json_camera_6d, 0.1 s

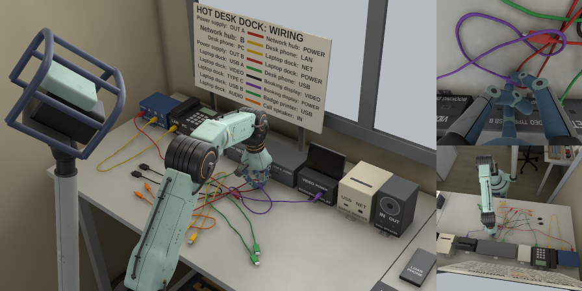R 133 124 1799, 14 78 61, -34 -54 77, 21, tips 0 28 102, 11 5 147, -13 7 147. Base. Camera 1179, -7 -81 -58
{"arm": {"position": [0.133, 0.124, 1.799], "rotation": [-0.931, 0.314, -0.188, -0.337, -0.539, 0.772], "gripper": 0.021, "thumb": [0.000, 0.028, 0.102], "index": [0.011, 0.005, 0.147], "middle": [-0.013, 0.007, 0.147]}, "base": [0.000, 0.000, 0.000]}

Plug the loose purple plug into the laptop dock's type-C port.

{"arm": {"position": [0.123, 0.122, 1.802], "rotation": [-0.908, 0.362, -0.212, -0.385, -0.520, 0.762], "gripper": 0.006, "thumb": [0.000, 0.028, 0.102], "index": [0.002, 0.004, 0.143], "middle": [-0.003, 0.005, 0.144]}, "base": [0.000, 0.000, 0.000]}
